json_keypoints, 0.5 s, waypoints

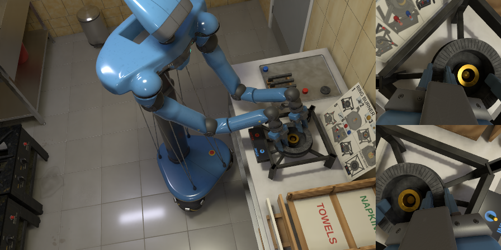R 621 106 105, 45 -9 -89, -19 -98 0, 30. L 650 262 105, 46 -9 -88, -18 -98 1, 30. Base. Camera 913 -778 1716, -41 37 -83, 79 61 -12
{"right": {"points": [566.6, 116.8, 211.2, 625.3, 130.6, 104.4, 615.7, 81.1, 104.7]}, "left": {"points": [594.5, 272.8, 211.2, 645.2, 237.0, 105.5, 654.3, 286.5, 105.1]}, "base": [0.0, 0.0, 0.000]}

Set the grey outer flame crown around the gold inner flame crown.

{"right": {"points": [563.8, 115.9, 206.2, 621.2, 115.7, 100.4, 617.5, 96.0, 100.3]}, "left": {"points": [593.2, 272.2, 208.4, 647.1, 251.9, 102.7, 650.7, 271.6, 102.6]}, "base": [-0.3, 0.0, 0.000]}
